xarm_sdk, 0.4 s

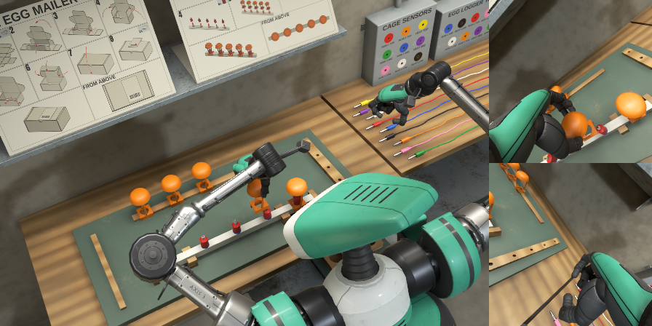R 531 -396 182, 1 1 -100, 90 43 1, 18, tips 17 24 107, 17 70 108, 6 44 74, -10 40 66, -21 39 59. L 498 37 194, 1 0 -100, -100 0 -1, 44, tips 15 -18 124, 24 -76 125, 5 -77 125, -10 -42 56, -22 -41 51. Base. Camera -423 447 1306, 65 -27 -71, -46 -88 -9
right.set_servo_cartesian([531.3, -396.0, 181.8, 179.2, -0.5, 115.3])
right.set_gripper_position(157)
right.move_thumb(16.6, 24.1, 106.5)
right.move_index(17.1, 70.0, 107.5)
right.move_middle(6.2, 43.7, 74.5)
right.move_ring(-10.1, 40.4, 65.8)
right.move_little(-21.1, 38.7, 59.2)
left.set_servo_cartesian([498.3, 36.7, 194.2, -179.5, 0.1, -89.7])
left.set_gripper_position(386)
left.move_thumb(14.9, -17.9, 124.1)
left.move_index(24.0, -75.8, 125.3)
left.move_middle(5.3, -77.1, 125.2)
left.move_ring(-9.6, -42.1, 56.1)
left.move_little(-21.6, -41.2, 51.3)
base.move(0.0, 0.0, 0.0)

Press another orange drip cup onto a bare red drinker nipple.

right.set_servo_cartesian([531.3, -395.9, 181.7, 179.2, -0.5, 115.3])
right.set_gripper_position(159)
right.move_thumb(16.7, 24.2, 106.5)
right.move_middle(6.2, 43.6, 75.2)
right.move_ring(-10.1, 40.5, 65.4)
right.move_little(-21.6, 38.7, 58.7)
left.set_servo_cartesian([500.6, 15.7, 169.1, -182.1, -0.1, -89.1])
left.set_gripper_position(255)
left.move_thumb(17.5, -50.0, 114.2)
left.move_index(22.1, -58.3, 121.3)
left.move_middle(5.2, -58.7, 119.4)
left.move_ring(-9.7, -42.3, 55.8)
left.move_little(-21.3, -41.2, 51.4)
